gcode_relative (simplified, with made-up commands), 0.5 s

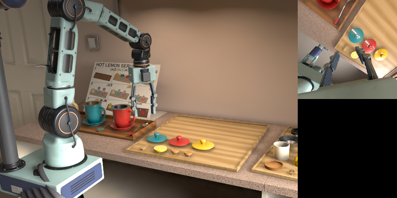R 413 -87 961, 0 1 -100, 78 -62 -1, 64. Base. Camera -829 -866 1411, 82 50 -27, 50 -86 -6

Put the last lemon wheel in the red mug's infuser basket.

G91 G1 X-25.8 Y-72.4 Z-46.3 A0.1 B0.1 C-15.7 S64.2
